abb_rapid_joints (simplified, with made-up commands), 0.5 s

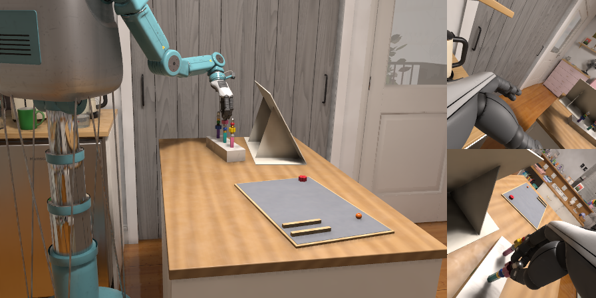R joints 31 8 16 62 -34 -112 116, 392 -453 157, 0 0 -100, -78 -62 0, 8, tips 12 36 124, 24 57 125, 6 61 125. L joints -19 29 20 111 96 -67 12, 326 252 299, -8 -92 -37, -99 4 12, 96, tips 15 12 123, 21 -106 124, 4 -106 125. Torso joints 586. Base. Camera -1132 -957 463, 91 31 -27, 32 -95 2
T_ROB_R: MoveAbsJ [31.1,8.0,16.4,61.5,-34.4,-112.2,115.9], v10, fine, tool0;
T_ROB_R: g_MoveTo 7.8;
T_ROB_R: Set_thumb [12.0,36.2,123.6];
T_ROB_R: Set_index [24.0,57.4,125.0];
T_ROB_R: Set_middle [6.0,60.7,125.0];
T_ROB_L: MoveAbsJ [-19.1,29.1,20.1,110.6,95.8,-67.4,11.6], v10, fine, tool0;
T_ROB_L: g_MoveTo 96.0;
T_ROB_L: Set_thumb [15.2,12.0,123.1];
T_ROB_L: Set_index [21.2,-105.6,124.2];
T_ROB_L: Set_middle [4.1,-106.2,125.3];
Set_torso [585.7];
Set_base [0.0,0.0,0.0];

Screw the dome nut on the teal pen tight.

T_ROB_R: MoveAbsJ [9.6,15.5,4.2,91.0,-22.2,-96.6,79.7], v300, fine, tool0;
T_ROB_R: g_MoveTo 17.6;
T_ROB_R: Set_thumb [13.8,30.3,123.6];
T_ROB_R: Set_index [23.9,62.5,124.9];
T_ROB_R: Set_middle [6.0,62.8,124.9];
T_ROB_L: MoveAbsJ [-19.2,29.1,20.1,110.6,95.7,-67.4,11.6], v10, fine, tool0;
T_ROB_L: Set_thumb [15.1,11.9,123.1];
